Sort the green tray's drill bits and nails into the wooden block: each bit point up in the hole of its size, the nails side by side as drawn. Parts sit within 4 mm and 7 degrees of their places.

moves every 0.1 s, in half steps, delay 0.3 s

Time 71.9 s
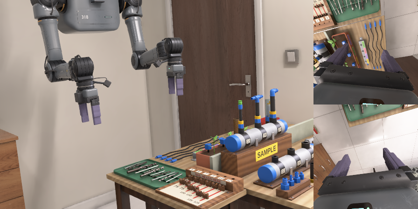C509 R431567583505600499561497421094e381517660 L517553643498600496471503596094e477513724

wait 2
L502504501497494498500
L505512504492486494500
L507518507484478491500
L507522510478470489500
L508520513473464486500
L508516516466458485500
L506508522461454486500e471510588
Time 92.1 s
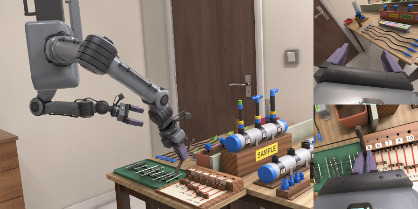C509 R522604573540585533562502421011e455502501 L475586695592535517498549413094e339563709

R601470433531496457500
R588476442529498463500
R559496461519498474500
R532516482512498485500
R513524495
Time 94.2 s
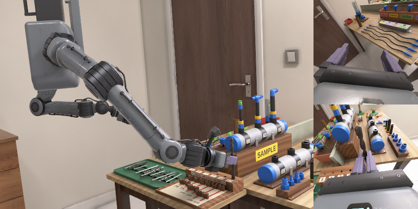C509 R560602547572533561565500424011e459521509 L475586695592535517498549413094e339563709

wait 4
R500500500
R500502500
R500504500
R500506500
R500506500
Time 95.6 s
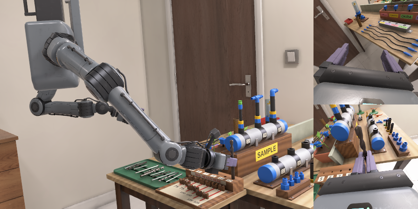C509 R560603547572534561565500424011e459522510 L475586695592535517498549413094e339563709

R500510500
R502510500
R502510500
R500508500
R500502500
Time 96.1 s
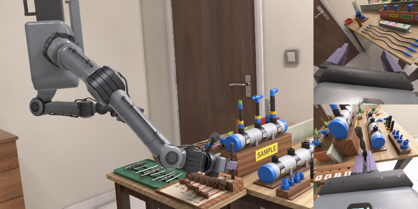C509 R560607547572534561565500424011e460525511 L475586695592535517498549413094e339563709

hold
hold
R500500500500500500510
R500500500500500500508
hold
hold
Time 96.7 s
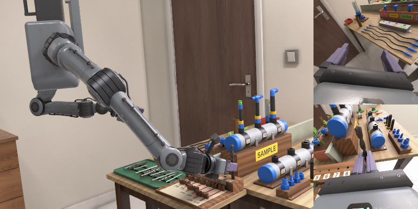C509 R560608547572534561565500424011e460526512 L475586695592535517498549413094e339563709

hold
hold
hold
hold
hold
hold
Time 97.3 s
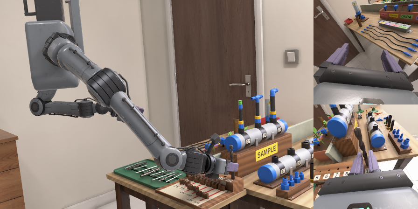C509 R560608547572534561565500424019e460526512 L475586695592535517498549413094e339563709

hold
hold
hold
hold
R487496490
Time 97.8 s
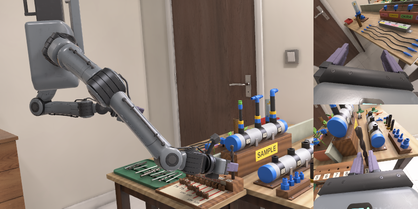C509 R560608547572534561565500424019e460526512 L475586695592535517498549413094e339563709

R472494481498500502496
R454494480493500507500
R440494495488500515500
R430500528479500526500
R422508559469498537500
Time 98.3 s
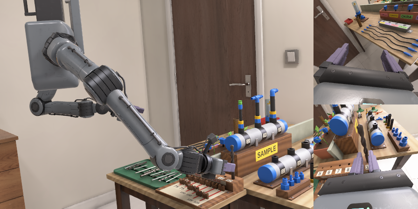C509 R556607544571536560565500424019e458524510 L475586695592535517498549413094e339563709

R414512578460498546500
R405512587456496551500
R399510591455496553500
R397510590453496553500e572484541
R397512586451496555500
